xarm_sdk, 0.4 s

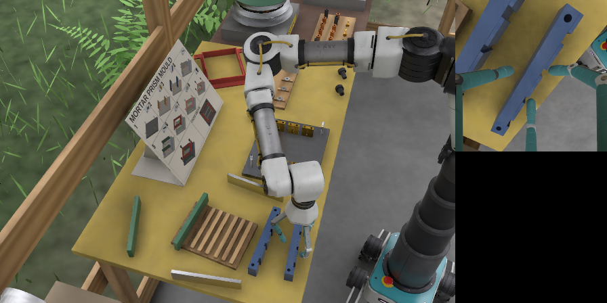R 394 -316 30, 0 -1 -100, -32 95 -1, 60, tips 0 -37 200, 32 18 199, -31 18 200. Base. Camera 1030 -74 1166, -54 -39 -74, -55 84 -4
arm.set_servo_cartesian([394.3, -315.9, 30.4, -179.7, -0.1, -161.6])
arm.set_gripper_position(292)
arm.move_thumb(0.0, -36.6, 199.7)
arm.move_index(31.6, 18.3, 199.4)
arm.move_middle(-31.4, 18.1, 199.6)
base.move(0.0, 0.0, 0.0)

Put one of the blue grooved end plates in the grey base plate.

arm.set_servo_cartesian([394.4, -316.6, 28.0, -179.6, 0.0, -161.5])
arm.set_gripper_position(258)
arm.move_thumb(0.0, -30.6, 199.7)
arm.move_index(27.1, 15.8, 199.4)
arm.move_middle(-26.5, 15.6, 199.6)
base.move(0.0, -0.1, 0.0)
